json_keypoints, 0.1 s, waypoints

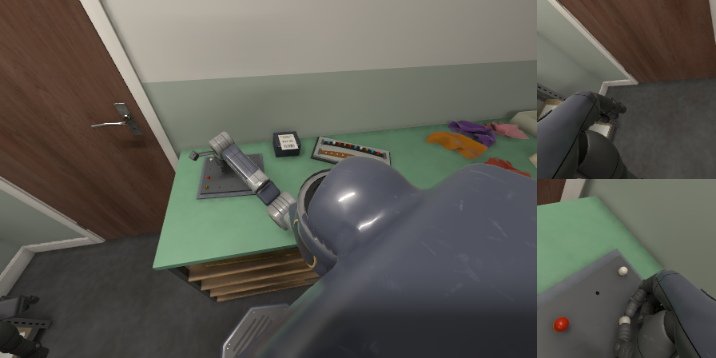R 625 -368 17, 0 0 -100, 89 -45 0, 1, tips 18 34 106, 19 58 107, 6 43 71, -10 40 63, -21 39 57. L 442 220 150, 0 0 -100, -100 0 0, 96, tips 15 12 123, 21 -106 124, 4 -106 125, -13 -107 122, -28 -104 102. Base. Head -50 48. Camera 84 -60 598, 43 -51 -75, -76 -65 0
{"right": {"points": [625.1, -368.6, 137.5, 615.3, -363.8, 17.5, 634.2, -373.2, 17.4], "thumb": [17.9, 34.4, 105.8], "index": [18.7, 57.9, 107.1], "middle": [6.0, 43.1, 71.2], "ring": [-10.0, 40.1, 63.4], "little": [-21.0, 39.1, 57.2]}, "left": {"points": [441.8, 220.1, 269.6, 383.5, 220.1, 149.8, 499.5, 220.0, 149.5], "thumb": [15.0, 12.0, 123.1], "index": [21.1, -105.7, 124.2], "middle": [4.0, -106.2, 125.3], "ring": [-12.5, -106.9, 121.5], "little": [-28.1, -104.4, 102.2]}, "base": [0.0, 0.0, 0.000], "head": [-0.867, 0.841]}

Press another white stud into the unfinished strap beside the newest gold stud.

{"right": {"points": [625.0, -369.5, 137.7, 615.7, -364.9, 17.8, 633.6, -373.8, 17.7], "thumb": [18.9, 41.2, 102.8], "index": [19.8, 51.8, 104.1], "middle": [6.0, 43.2, 66.2], "ring": [-9.9, 40.0, 58.6], "little": [-20.0, 39.1, 54.2]}, "left": {"points": [441.8, 219.9, 269.6, 383.7, 219.9, 149.7, 499.7, 219.9, 149.5]}, "base": [-0.1, 0.0, 0.000], "head": [-0.865, 0.841]}
